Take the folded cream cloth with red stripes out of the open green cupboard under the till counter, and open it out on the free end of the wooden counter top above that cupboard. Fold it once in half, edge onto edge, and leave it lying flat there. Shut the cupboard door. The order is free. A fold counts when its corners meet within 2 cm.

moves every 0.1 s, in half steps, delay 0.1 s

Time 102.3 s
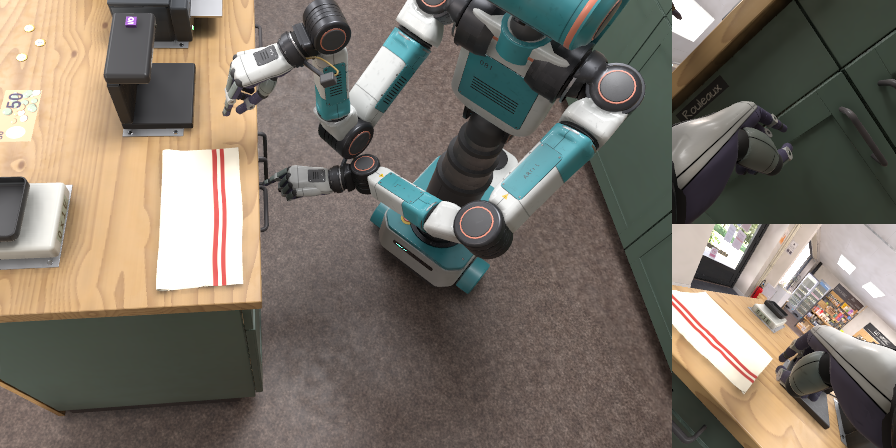C560 R473705428468594488412466468000t518553617i521578623m506535599r491529592l479531587e526747451 L491788436442581500581558509000t518450617i523410623m505471574r492474570l483471563e593733384

R503496501 L584488485e549496453
L576490487e548498460
L547494492e531498477
hold
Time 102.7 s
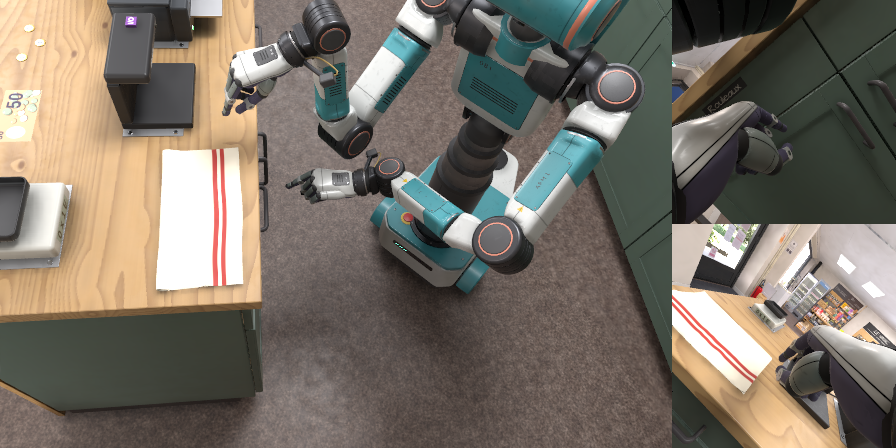C560 R472705428468594488412466468000t518553617i521578623m506535599r491529592l479531587e526747451 L507786433442581500581558509000t518450617i523410623m505471574r492474570l483471563e603733374

R500500500 L503500501
hold
hold
hold
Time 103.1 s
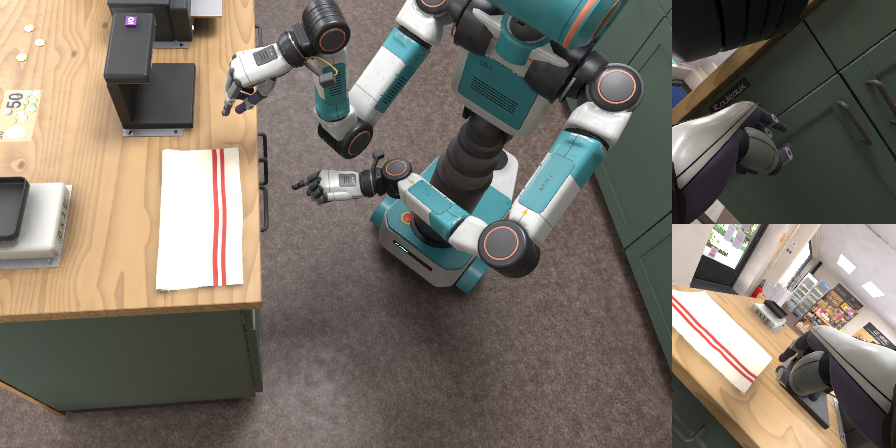C560 R472705428468594488412466468000t518553617i521578623m506535599r491529592l479531587e526747451 L509785433442581500581558509000t518450617i523410623m505471574r492474570l483471563e604732373

hold
hold
hold
hold
hold
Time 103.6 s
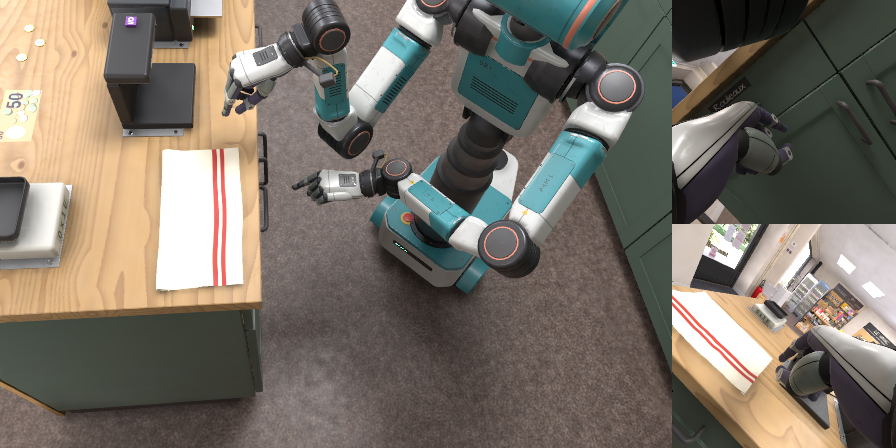C560 R472705428468594488412466468000t518553617i521578623m506535599r491529592l479531587e526747451 L509785433442581500581558509000t518450617i523410623m505471574r492474570l483471563e604732373

L501498502
hold
R499500498
hold
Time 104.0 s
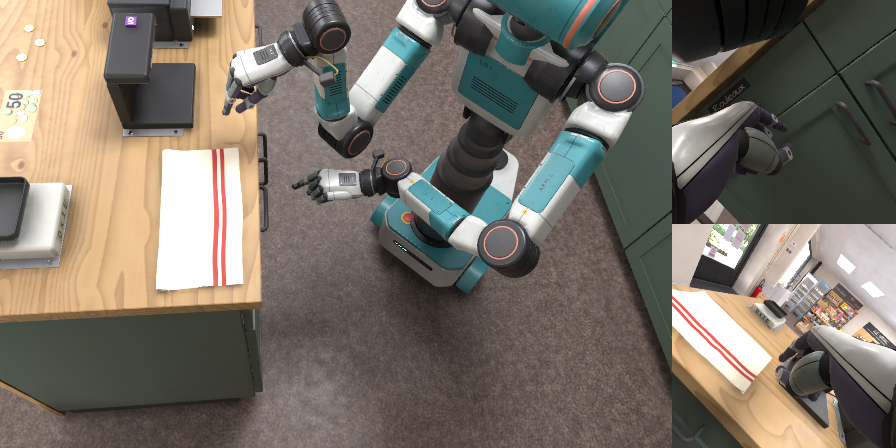C560 R472705428468594488412466468000t518553617i521578623m506535599r491529592l479531587e526747452 L509785433442581500581558509000t518450617i523410623m505471574r492474570l483471563e604732374

hold
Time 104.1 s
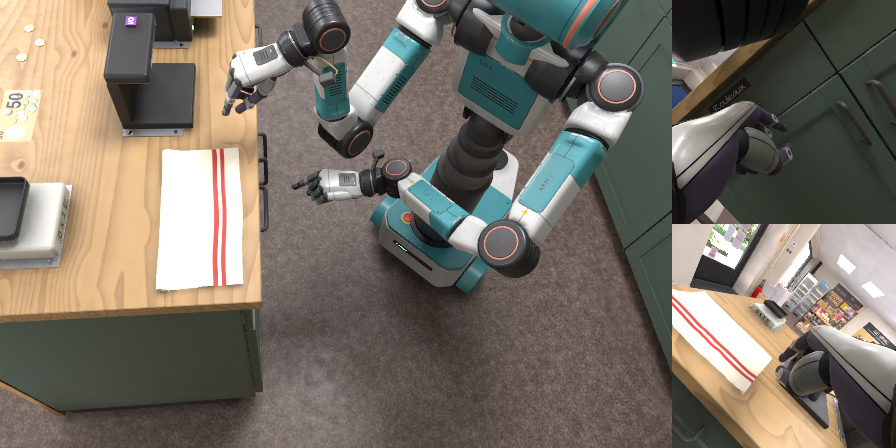C560 R472705428468594488412466468000t518553617i521578623m506535599r491529592l479531587e526747452 L509785433442581500581558509000t518450617i523410623m505471574r492474570l483471563e604732373

R502500499
hold
R501498502
R500498504
hold
hold
hold
hold
hold
hold
hold
hold
hold
hold
R503498501 L501498502
hold
hold
hold
hold
hold
hold
hold
hold
hold
hold
hold
hold
hold
hold
hold
hold
hold
R501498502
hold
hold
hold
hold
hold
hold
hold
hold
hold
hold
R500498500
hold
hold
hold
hold
hold
hold
hold
R500500500
R501500502
hold
hold
hold
hold
hold
hold
hold
hold
hold
hold
hold
hold
hold
hold
hold
R503498501 L503498501
hold
R501500497
hold
hold
R500498500
hold
hold
hold
hold
hold
hold
hold
hold
hold
hold
hold
R502498504
hold
hold
hold
hold
hold
hold
hold
hold
hold
hold
hold
hold
hold
hold
hold
hold
hold
hold
hold
R501498502
L500500500
L500500500
L500498500
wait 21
R501500502 L501500502
hold
R501498502
R501498502
hold
hold
hold
hold
hold
hold
hold
R500500500 L500498500
R501500497 L500498500
L500498500
hold
hold
R501498502
done
